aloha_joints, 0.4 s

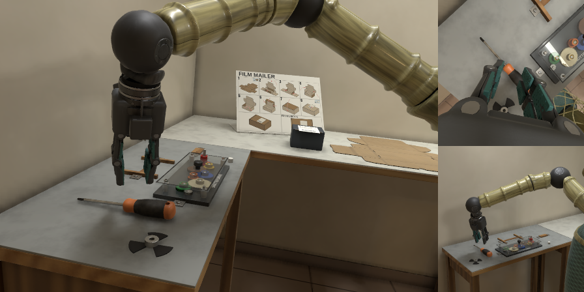R joints 121 8 58 83 -70 -82 -52, 814 46 93, 14 -30 -94, -90 -43 0, 38. Torso joints 451. Base. Camera 623 590 293, 7 -97 -25, -99 -10 9
[2.116, 0.147, 1.007, 1.456, -1.218, -1.434, -0.911, 0.34, 0.451, 0.000, 0.000, 0.000]

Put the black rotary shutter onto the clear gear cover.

[2.110, 0.101, 0.981, 1.349, -0.971, -1.488, -0.275, 0.34, 0.451, 0.000, 0.000, 0.000]
